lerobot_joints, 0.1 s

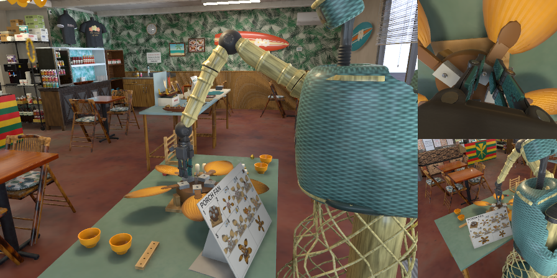R joints 125 10 12 104 -35 -27 51, 727 -196 894, -1 0 -100, -35 -94 0, 22. Torso joints 724. Base. Camera 266 1191 1491, 22 -94 -27, -97 -23 -2
{"j1.pos": 125.4, "j2.pos": 10.1, "j3.pos": 11.6, "j4.pos": 103.8, "j5.pos": -34.8, "j6.pos": -27.0, "j7.pos": 51.2, "grip.pos": 19, "t1.pos": 724.2, "forward.pos": 0.0, "left.pos": 0.0, "turn_left.pos": 0.0}

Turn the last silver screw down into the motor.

{"j1.pos": 124.0, "j2.pos": 14.0, "j3.pos": 16.4, "j4.pos": 103.5, "j5.pos": -45.3, "j6.pos": -30.6, "j7.pos": 32.8, "grip.pos": 19, "t1.pos": 723.1, "forward.pos": 0.0, "left.pos": 0.0, "turn_left.pos": 0.0}
